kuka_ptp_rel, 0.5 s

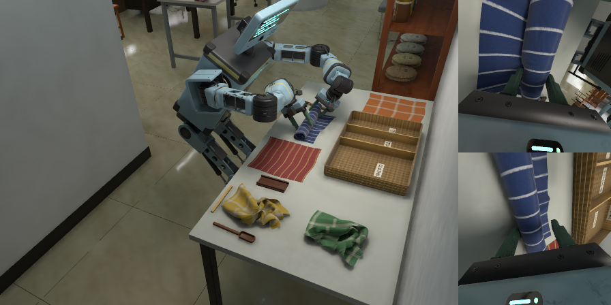R joints 133 24 -103 130 58 -89 19, 465 -66 843, 57 -2 -82, 83 1 57, 66. L joints 123 18 -93 76 119 -104 -29, 477 78 836, -56 0 -83, -83 0 56, 47. Torso joints 301. Base. Camera 907 -1525 1825, -41 69 -60, 88 47 -7

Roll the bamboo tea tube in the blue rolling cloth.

R: PTP_REL {A1 0.59, A2 -0.41, A3 -0.89, A4 1.26, A5 -2.78, A6 -1.10, A7 1.87}
L: PTP_REL {A1 1.19, A2 -1.09, A3 -1.67, A4 -2.37, A5 2.79, A6 -1.11, A7 -1.52}
L: GRIP(42.8)
SET_torso({t1 -4.6})
